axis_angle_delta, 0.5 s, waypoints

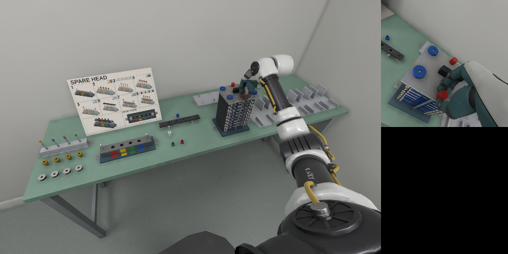R 536 -577 240, 2 3 -100, 99 -17 2, 11, tips 15 33 124, 23 59 125, 7 59 125, -10 43 56, -22 42 51. Base. Head -28 45. Camera 67 -44 713, 62 -33 -71, -47 -88 0

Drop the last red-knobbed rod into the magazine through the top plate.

position: 0.0 0.0 0.0; rotation: 0.20 0.97 -0.10 0.1; gripper: 3.2; thumb: 0.0 -1.2 0.0; index: 0.0 1.4 0.0; middle: 0.0 1.4 0.0; ring: 0.0 -0.1 0.3; little: 0.0 -0.1 0.2
base: 0.0 0.0 0.0
